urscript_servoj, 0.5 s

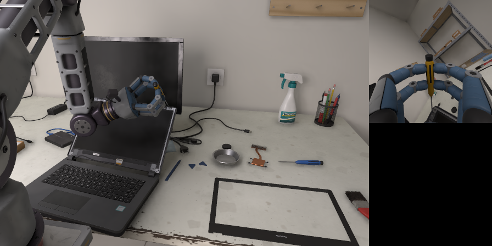R joints -8 53 122 -99 110 -55, 782 -166 265, 24 -90 36, -67 -42 -61, 9, tips 18 -13 129, 18 12 129, -18 12 129, -18 -12 129. Torso joints 390. Base. Camera 45 -363 499, 90 16 -41, 18 -98 1
servoj([-0.1394, 0.9188, 2.1280, -1.7242, 1.9281, -0.9624])
rq_move(237)
set_thumb([0.018, -0.013, 0.129])
set_index([0.018, 0.012, 0.129])
set_middle([-0.018, 0.012, 0.129])
set_ring([-0.018, -0.012, 0.129])
set_torso([0.390])
set_base([0.000, 0.000, 0.0000])

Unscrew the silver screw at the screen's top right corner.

servoj([-0.1356, 0.7830, 1.8295, -1.1804, 1.6832, -1.2838])
rq_move(255)
set_thumb([0.018, -0.007, 0.124])
set_index([0.018, 0.002, 0.125])
set_middle([-0.018, 0.001, 0.125])
set_ring([-0.018, 0.003, 0.120])
